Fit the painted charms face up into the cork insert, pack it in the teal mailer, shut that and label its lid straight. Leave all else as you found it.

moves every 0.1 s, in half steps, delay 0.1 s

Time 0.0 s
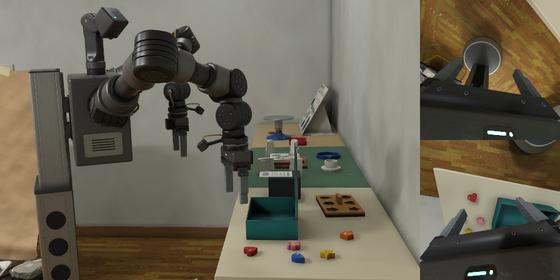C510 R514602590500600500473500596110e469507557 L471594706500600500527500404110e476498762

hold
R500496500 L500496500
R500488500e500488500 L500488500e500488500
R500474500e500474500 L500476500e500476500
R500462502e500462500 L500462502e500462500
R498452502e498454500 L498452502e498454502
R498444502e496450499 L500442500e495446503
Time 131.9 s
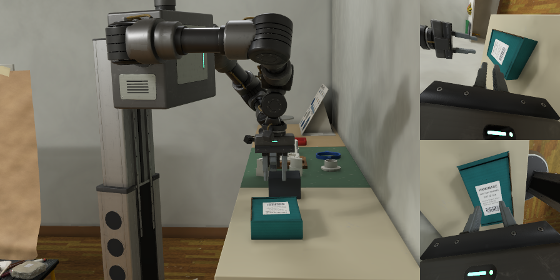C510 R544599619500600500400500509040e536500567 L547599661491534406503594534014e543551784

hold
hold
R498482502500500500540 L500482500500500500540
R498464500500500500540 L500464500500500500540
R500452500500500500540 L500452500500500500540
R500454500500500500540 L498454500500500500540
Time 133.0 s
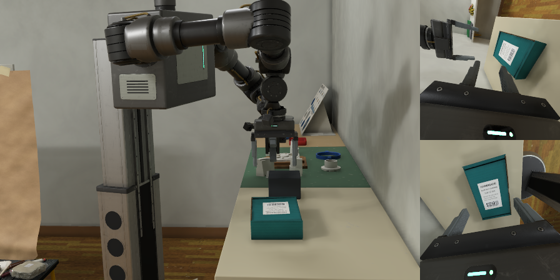C510 R544588619500600500400500509100e535491566 L547588661491534407503594534058e545546786

L500500500500500500535
hold
hold
hold
hold
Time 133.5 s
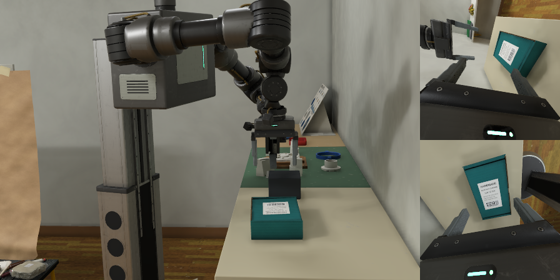C510 R544588619500600500400500509100e535491566 L548588661491534407503594534100e545546786

hold
hold
hold
hold
hold
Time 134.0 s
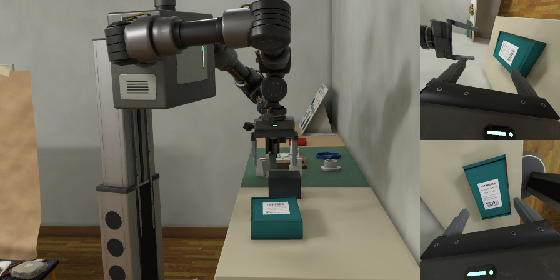C510 R544588619500600500400500509100e535491566 L548588661491534407503594534100e545546786

hold
hold
hold
hold
hold
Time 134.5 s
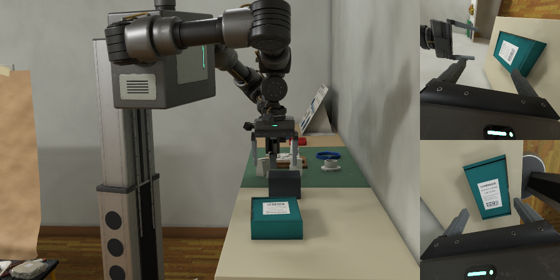C510 R544588619500600500400500509100e535491566 L548588661491534407503594534100e545546786

done
